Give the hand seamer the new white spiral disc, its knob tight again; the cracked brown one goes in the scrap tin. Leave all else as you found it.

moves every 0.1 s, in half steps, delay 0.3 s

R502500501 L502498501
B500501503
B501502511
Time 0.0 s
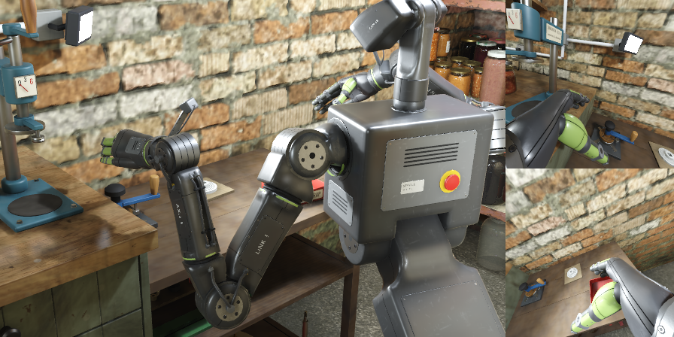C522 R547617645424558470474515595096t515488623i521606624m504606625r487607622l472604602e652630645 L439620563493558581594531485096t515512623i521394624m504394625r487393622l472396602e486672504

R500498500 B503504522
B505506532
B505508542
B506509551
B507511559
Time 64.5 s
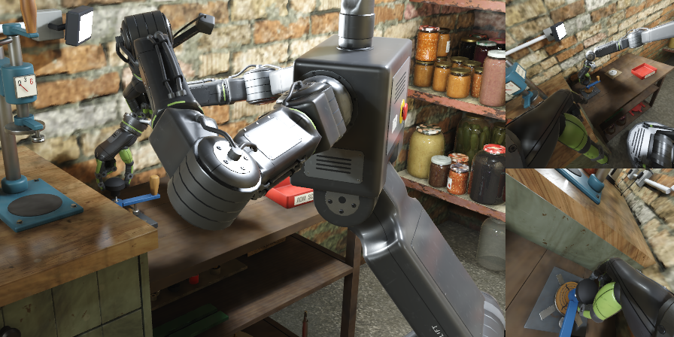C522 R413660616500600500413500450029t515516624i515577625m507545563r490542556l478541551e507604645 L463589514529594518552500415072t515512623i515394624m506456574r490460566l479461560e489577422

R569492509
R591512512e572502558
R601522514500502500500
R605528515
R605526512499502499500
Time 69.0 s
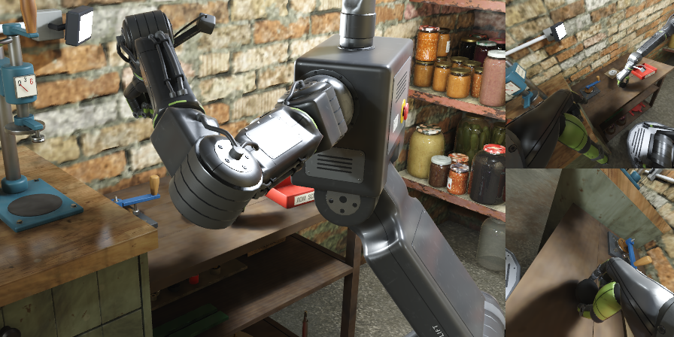C522 R486683626500600501412501453030t515516624i515576625m507545563r490542556l478541551e566602671 L463589514529594518553500415071t515512623i515395624m506456574r490460566l479461560e489576422

R500478500t500491500i500510500m500499504r500500503l500500502 L472548584495496509500t500487500i500513500
R500454497497502500500t500501500i501500500m500498507r500499504l500499503 L472550587496496510500t500486500i500513500
R494444475493508499500i500497500m500498507r500497504l501498506 L472550587496494510500t500488500i500507500
R486448448487516496500m500500506r500499505l500499503 L472550587496494510500t500496500i500505500
R477468425482522496500t500503500i500498500m500501504l500500502 L471550585496496510500t500498500i500503500
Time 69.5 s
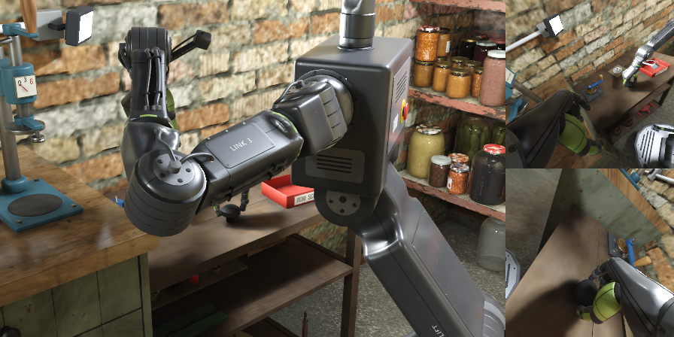C522 R486681626500600501412501453038t515510624i515583625m507544564r490542557l478541551e567601671 L457600530524596514554499416040t515492624i516417625m506456574r490460566l479461560e469586436

R471492414479524496500m500501503r500500504l500500502 L471550585495496509500t500498500
R471506409477526495500 L471550585495494509500t500495499i500506499m500500499r500500499l500500499
R473506407476528496500r500500502 L471550585496494510500t500498500i500501500m500501500l500501500
R473506407476528496500l501500502 L472550584496496510500t500493499i500507499m500500499l500500499
R473506407477528495500r500500501 L473552585495496509500t500501501i500498501m500500501l500500501
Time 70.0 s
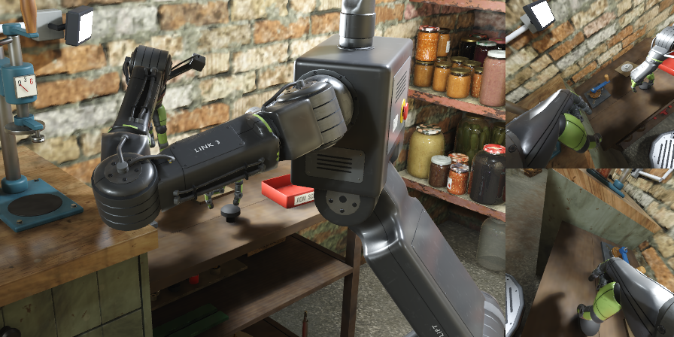C522 R481671611502599487406498467033t515514624i515580625m507543573r490541564l478540556e562606670 L449615554516598509557498418025t515482624i516426625m506456574r490460566l479461560e454596459

R473506410479526496500e461568448 L471552585495494509500t500502500l500500501
R474506414479526496500e466562446 L471552585497494509500m500500501r500500501l500500501
R480504428482522496500e475554448 L471552585497496509500
R485502447487516499500l500499500e484540459 L471552585495496509500i499500500l500500499
R492500470493508499500 L471552585495496509500
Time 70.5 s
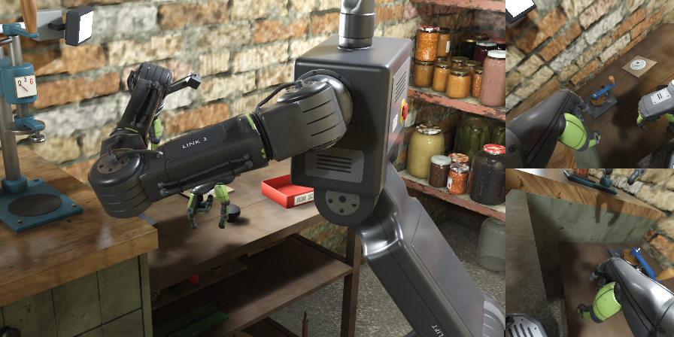C522 R473673585500594465400498493032t515514624i515580625m507544574r490540566l479540559e551625659 L441630577508600504561498421021t515478624i516428626m506457574r490460566l479461560e448603483

R500500489 L472552587496496510500
L471554585496494510500
L471554585495494509500
L472554584495496509500
L473552580495496509500e533476596
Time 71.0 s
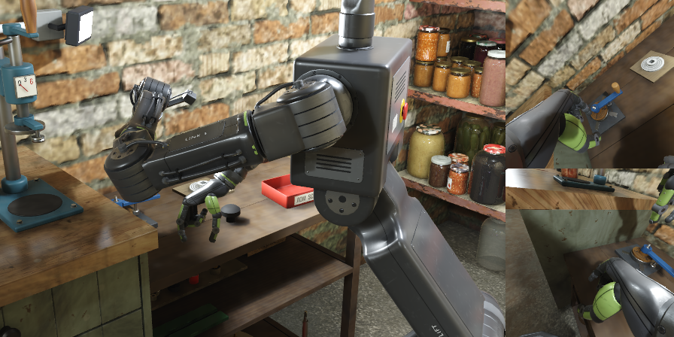C522 R469674573498590456400501506032t515514624i515580625m507544574r490540566l479539559e546634650 L432645600501600499563499423023t515480624i515427626m506457575r490460566l478461559e450606507

L477542564496496507500e531468580
L481528546e528474563
L489516523500498503500e519486538
R500498497 L493502504
hold
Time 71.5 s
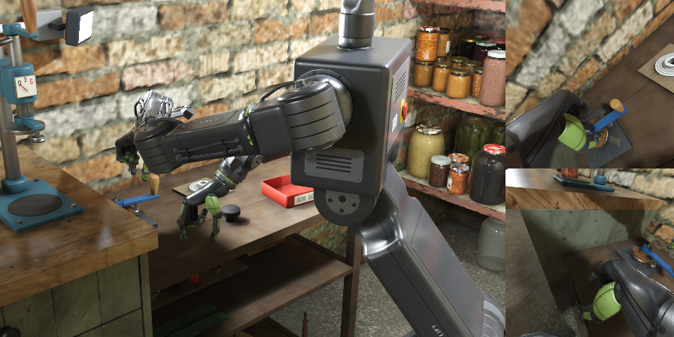C522 R469674573498590456400500506032t515514624i515580625m507544574r490540566l479539559e547634650 L425659622494600493566499425023t515480624i515427626m506457575r490460566l478461559e459603532

L499498496501500501500
hold
L500500497
L496512493500498500500
L491530486
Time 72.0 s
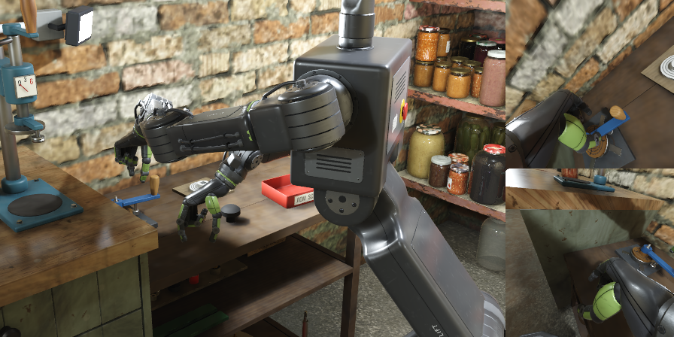C522 R469674573498590456400500505032t515514624i515580625m507544574r490540566l479539559e546634650 L423661625492599493567500425023t515480624i515427626m506457575r490460566l478461559e461601537

L490538485500496500500
L488532486
L494520492
L499510496
hold
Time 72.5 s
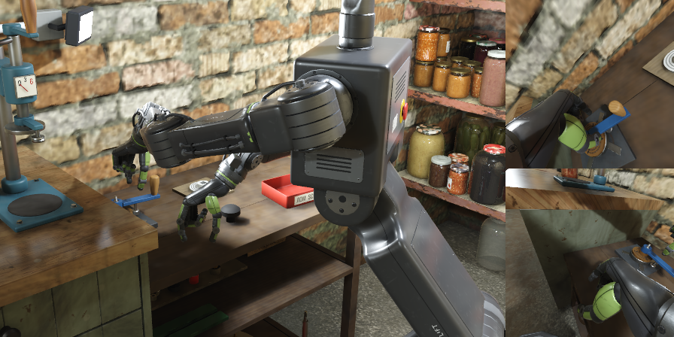C522 R469674573498590456400500506032t515514624i515580625m507544574r490540566l479539559e546634650 L421667623492599492568500426023t515480624i515427626m506457575r490460566l478461559e462604537

hold
hold
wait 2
L500498494
L498498493
hold
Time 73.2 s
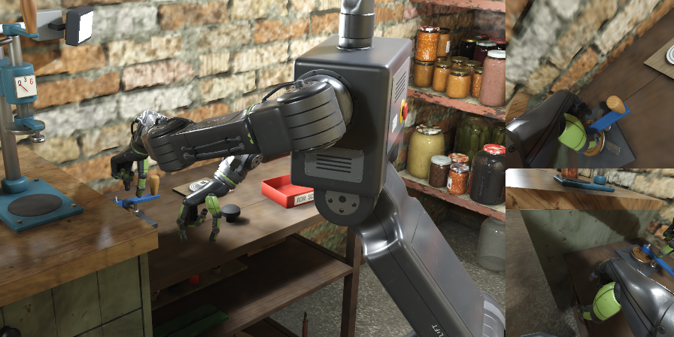C522 R469674573498590456400500506032t515514624i515580625m507544574r490540566l479539559e546634650 L421670623492599492568500427023t515480624i515427626m506457575r490460566l478461559e463606537

hold
hold
L503510497503500500500
L506524497503498500500
L504528496
L501524499
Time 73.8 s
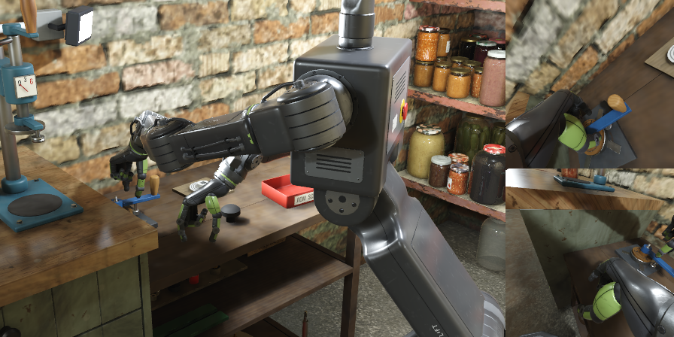C522 R469674573498590456400500506032t515514624i515580625m507544574r490540566l479539559e546634650 L420670622492599492568500427023t515480624i515427626m506457575r490460566l478461559e462606536

L501514499
hold
hold
Lt500496501i500507500
L500496497
